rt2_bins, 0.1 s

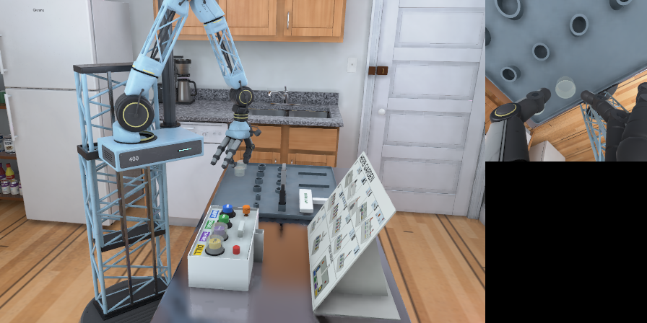R 175 404 982, 1 -3 -100, 22 -97 3, 56, tips 0 -41 175, 30 125 157, 0 38 178, -30 125 157. Camera 1557 -573 1538, -77 55 -31, 58 81 1

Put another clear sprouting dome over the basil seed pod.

0 128 128 124 128 128 128 162 128 128 128 128 128 128 128 128 128 128 128 128
